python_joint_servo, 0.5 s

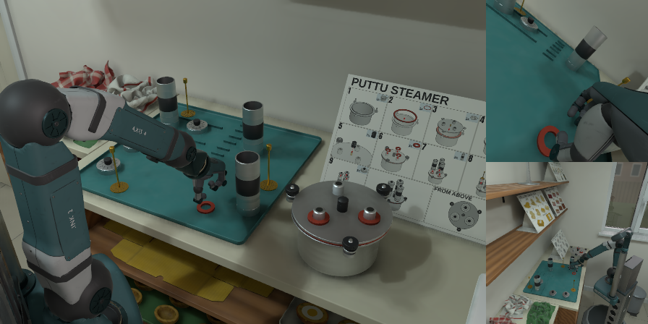R joints -32 -6 138 9 6, 401 231 34, -1 6 -100, 89 46 2, 17, tips 17 25 107, 17 70 108, 7 43 74. Torso joints 474. Base. Camera 60 -690 781, 35 75 -56, 90 -43 -2
arm.servo_j([-0.551, -0.098, 2.406, 0.162, 0.096])
arm.gripper.move(0.017)
arm.move_thumb(0.017, 0.025, 0.107)
arm.move_index(0.017, 0.070, 0.108)
arm.move_middle(0.007, 0.043, 0.074)
torso.move(0.474)
base.move(0.000, 0.000, 0.000)

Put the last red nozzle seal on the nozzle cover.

arm.servo_j([-0.561, -0.138, 2.443, 0.165, 0.003])
arm.gripper.move(0.030)
arm.move_thumb(0.016, 0.015, 0.107)
arm.move_index(0.016, 0.078, 0.108)
